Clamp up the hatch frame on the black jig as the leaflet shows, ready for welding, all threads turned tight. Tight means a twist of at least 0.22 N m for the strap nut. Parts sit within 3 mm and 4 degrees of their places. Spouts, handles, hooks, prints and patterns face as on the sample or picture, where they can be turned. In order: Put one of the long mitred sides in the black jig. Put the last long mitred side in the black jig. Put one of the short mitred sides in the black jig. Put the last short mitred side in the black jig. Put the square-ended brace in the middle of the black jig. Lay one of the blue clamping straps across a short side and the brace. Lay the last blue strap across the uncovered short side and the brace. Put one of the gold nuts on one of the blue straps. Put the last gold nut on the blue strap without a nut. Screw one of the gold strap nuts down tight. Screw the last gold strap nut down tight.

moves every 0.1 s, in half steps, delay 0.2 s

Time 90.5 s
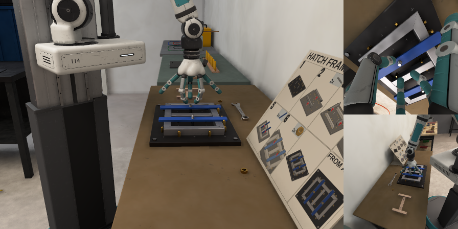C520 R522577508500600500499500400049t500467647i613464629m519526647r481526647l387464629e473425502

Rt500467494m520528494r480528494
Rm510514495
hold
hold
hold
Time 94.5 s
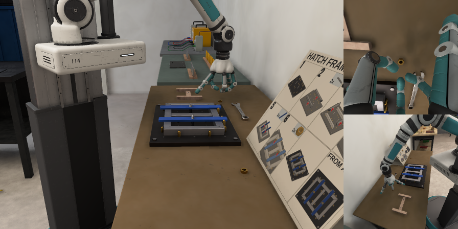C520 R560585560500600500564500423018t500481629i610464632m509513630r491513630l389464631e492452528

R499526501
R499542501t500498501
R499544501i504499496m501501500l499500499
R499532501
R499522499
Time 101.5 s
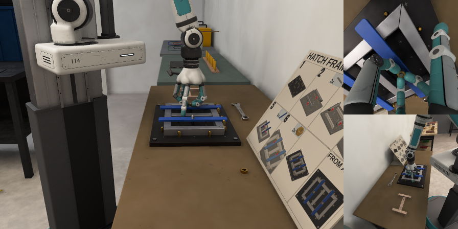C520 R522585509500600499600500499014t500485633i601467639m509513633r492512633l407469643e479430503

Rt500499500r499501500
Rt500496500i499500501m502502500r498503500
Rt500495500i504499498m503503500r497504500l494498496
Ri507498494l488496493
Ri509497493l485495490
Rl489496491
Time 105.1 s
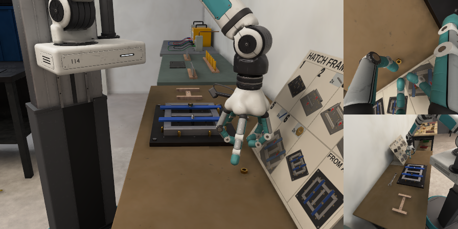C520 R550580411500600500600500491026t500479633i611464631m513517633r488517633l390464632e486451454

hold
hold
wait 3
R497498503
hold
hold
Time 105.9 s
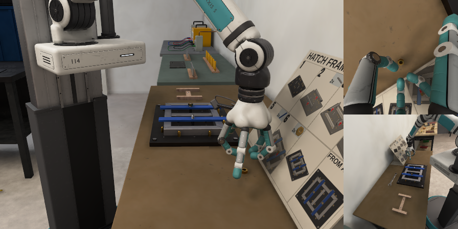C520 R551585409500600499600500491026t500479633i611464631m513517633r488517633l390464632e488455453

hold
R497506500
R497518500
R497534500
R497544500
R497538500
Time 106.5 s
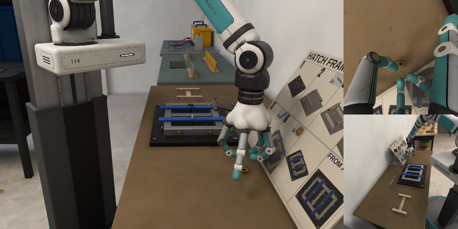C520 R551588410500600499600500491026t500479633i611464631m513517633r488517633l390464632e488456452

R499526501
R499518501
R497512500
R497504500
R497500500
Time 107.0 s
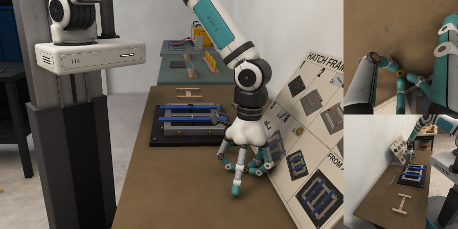C520 R551597410500600499600500491026t500479633i611464631m513517633r488517633l390464632e491462451

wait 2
Rt500503500i502500498m498498500r502497500l497499497
Rt500505500m497496500r503496500
hold
Rt500504500m497496500r503496500
Rt500504500m497496500r503496500
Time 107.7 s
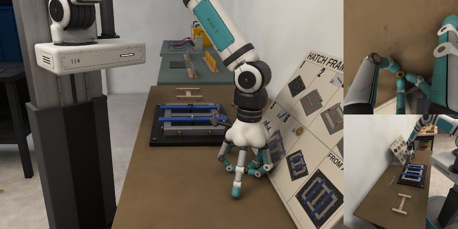C520 R551598410500600499600500491019t500482632i610464632m511514632r490514632l390464632e491463451

Rt500499500m499499500r500500501
Rt500501499i502499498m499499499r501499499l498499498
Rt500503497i499500501m498498497r501498497l501500501
Ri496501503l504501503
Rt500504498i495502504r502498498l505502504
Ri494502505m499498499r502498499l505502504
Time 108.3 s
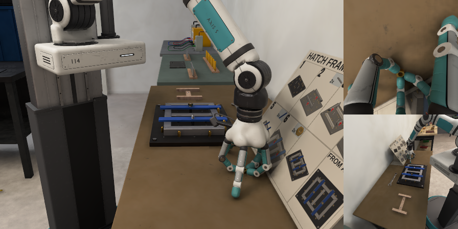C520 R551598410500600499600500491014t500484632i610465632m509512632r491512632l390464632e491463450

Ri494502505l506502505
Ri494502505l506502505
R497498500
R497496500
R497490500
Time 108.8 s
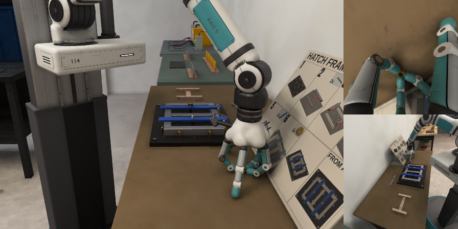C520 R551597410500600500600500491014t500485632i608465634m509512632r491512632l393465635e491463450

R499484501
R499466501
R497440500
R493424510
R485422528
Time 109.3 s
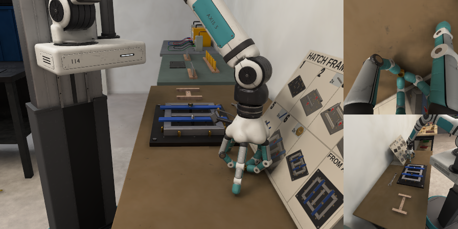C520 R551594410500600499600500491014t500485632i603467638m509512632r491512632l398467639e490460451

R476434553500498500500
R466452575501496501500
R460472592501496501500
R456486599
R454494600500496500500
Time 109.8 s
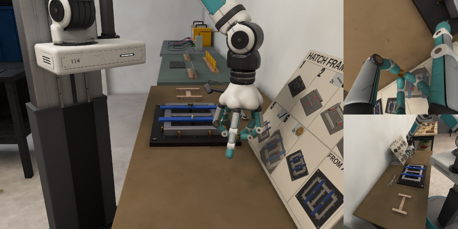C520 R547576420500600499600500492014t500485632i603467638m509512632r491512632l398467639e483443460

R454498598
R454498598503496500500
R456498599503496500500
R456500599500496500500
R456504599500496500500
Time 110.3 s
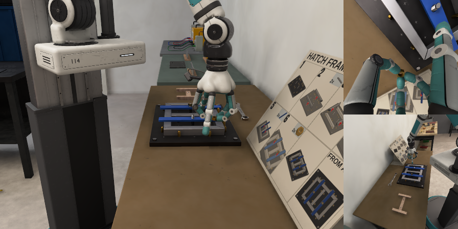C520 R535575448500600499600500496014t500485632i603467638m509512632r491512632l398467639e477431473

R459510593
R463518581501498501500t500502499m497498498
R473524559
R483524532503498500500
R491516511
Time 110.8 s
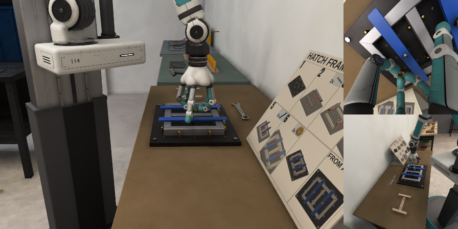C520 R524577473500600499600500498014t500485632i603467638m509512632r491512632l398467639e474426485

R497506503
hold
hold
hold
R499500499
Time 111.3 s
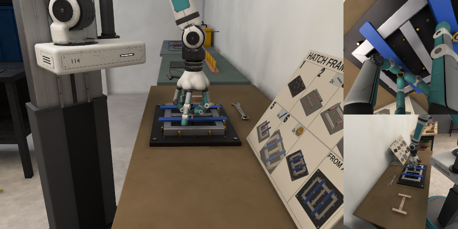C520 R522581478500600500600500499014t500485632i603467638m509512632r491512632l398467639e477428486

R500502497
R499502499
R497504500
R497506500
R497506500
hold
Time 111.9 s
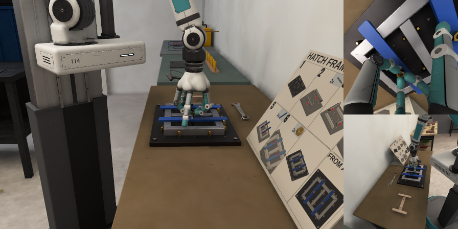C520 R523582477500600500600500499014t500485632i603467638m509512632r491512632l398467639e477428486

hold
hold
R497504500m499497498
R497510500l499500499
Rt500501499i501499499m499498499l498499499
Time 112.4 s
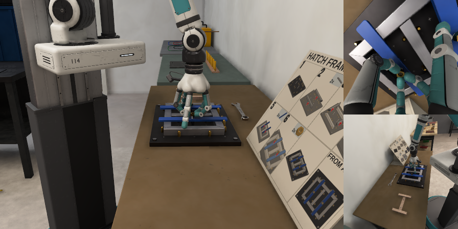C520 R523583477500600500600500499014t500485632i603467638m509512632r491512632l398467639e478429486

R497502500l497499498
Rt500502499i502499498
Ri501500499r501499499
Rt500501499m499499499
hold
Rt500499500i499500501m500501500r499500500
Rr500501500
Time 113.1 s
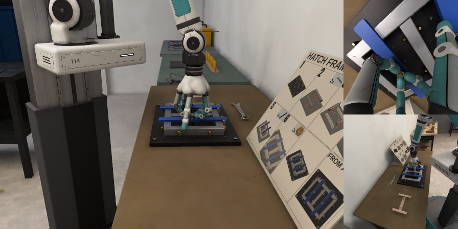C520 R523585477500600500600500499015t500484632i604466637m509512632r491512632l396466637e479430485

Rt500499500m501501500r499501500
Rt500498500m501501500r499501500
Rt500496500m502503500r498503500
Rm503503500r498503500
Ri504499497m502503500r498503500l497499498
Rt500499500i507498495l494498495
hold
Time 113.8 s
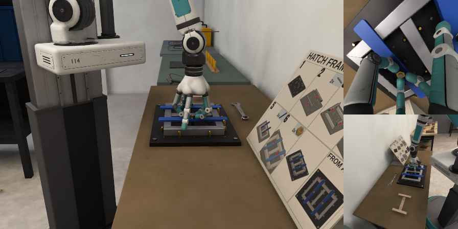C520 R523585477500600500600500499022t500480632i603466638m511515632r489515632l396466637e479430485

Ri504499496
Ri504499497l496499496
Rr500501500l497499497
Rl497499497
R497496500i503499497
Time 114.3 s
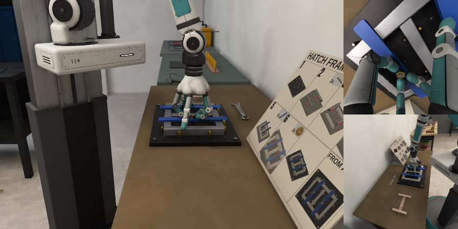C520 R523585477500600500600500499026t500479632i608465634m513517632r488517633l390464632e479430485

R497492500l496499496
R497486500i502499498
R499474501
R499464501
R497474500
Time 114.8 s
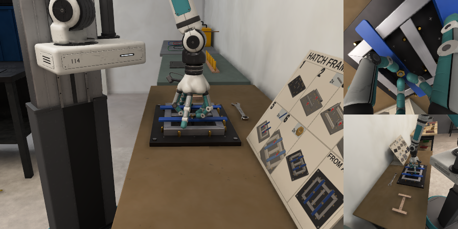C520 R523584477500600500600500499026t500479632i612464630m513517632r488517633l390464631e478429486

hold
hold
hold
Rt500499501l498499498
Rt500491507i496501504m505507507r495506507l501500501
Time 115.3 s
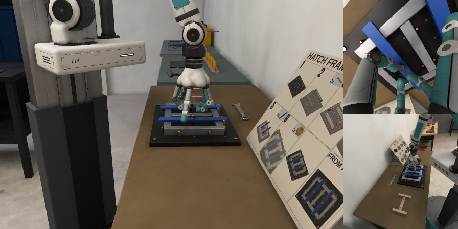C520 R523579477500600500600500499026t500479632i613463629m513517632r488517633l389464631e475426486

Rt500475514i488504510m517524516r483523516l510503507
Rt500452516i479507515m530542516r469542516l519506513
Rt500444508i477508514m531543508r469543508l522507513
Rt500461500m525534498r475534498
Rt500478496i491503504
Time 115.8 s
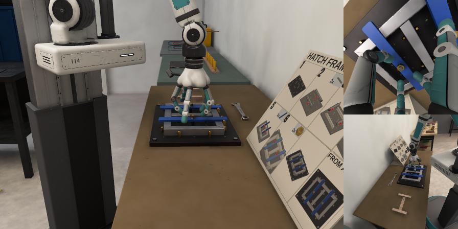C520 R523579477500600500600500499079t500453647i602467638m528539648r472538648l399467639e475426486

hold
Rm502503499
Rt500498499
R497498500499496499500t500505500i498500500m499498500r501499500l502501500
R497498500499474499500t500510500i495501500m496495500r503496500l505502500
